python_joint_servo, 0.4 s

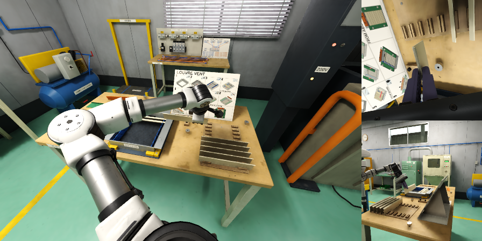R joints -51 106 83 117 101 72 30, 775 -91 144, 52 -9 -85, -83 18 -53, 5. Torso joints 548. Base. Head 0 39. Camera 256 0 551, 78 0 -63, 0 -100 0
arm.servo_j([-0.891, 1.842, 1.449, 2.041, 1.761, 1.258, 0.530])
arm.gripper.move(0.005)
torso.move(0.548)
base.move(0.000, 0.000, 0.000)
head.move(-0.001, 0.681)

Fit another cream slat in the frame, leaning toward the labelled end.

arm.servo_j([-1.179, 1.760, 1.442, 2.050, 1.833, 1.103, 0.769])
arm.gripper.move(0.000)
